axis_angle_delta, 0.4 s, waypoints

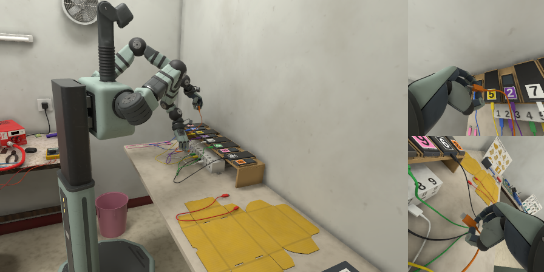R 383 -128 107, 4 -4 -100, -29 -96 2, 5, tips 15 26 90, 15 50 92, 5 38 53, -8 36 47. L 587 22 271, 7 -20 -98, -94 -34 0, 2, tips 12 -28 90, 16 -48 92, 5 -38 52, -8 -37 47. Base. Camera -388 -1125 647, 63 70 -33, 76 -65 8

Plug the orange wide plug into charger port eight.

right position: 3.6 -1.9 -7.3; rotation: 0.03 0.97 -0.26 1.3; gripper: 0.0; thumb: 0.2 1.3 -0.6; index: 0.2 -1.3 -0.8; middle: 0.0 0.0 0.0; ring: 0.0 0.0 0.0
left position: 0.4 -0.7 -0.1; rotation: -0.69 -0.72 0.04 0.2; gripper: 0.0; thumb: 0.1 -0.8 -0.3; index: 0.1 0.9 -0.5; middle: 0.0 0.0 0.0; ring: 0.0 0.0 0.0
